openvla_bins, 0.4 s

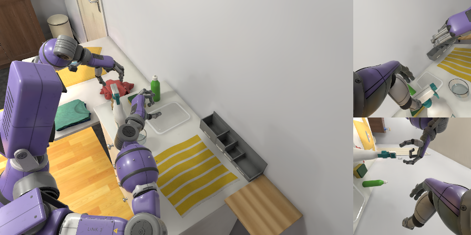R -85 -48 991, 64 -13 76, -40 -90 18, 60, tips 15 9 125, 24 84 126, 6 85 125, -10 40 67. L -268 -155 1079, 13 62 77, -93 35 -12, 56, tips 15 -12 125, 24 -82 126, 6 -83 125, -10 -40 66. Base. Camera 1955, 2 -67 -74

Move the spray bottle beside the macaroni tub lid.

128 128 128 128 128 128 160 128 128 128 128 128 128 128 128 128 128 128 128 129 144 149 127 131 128 108 128 123 128 128 133 128 128 133 128 128 128 128 128 128 128
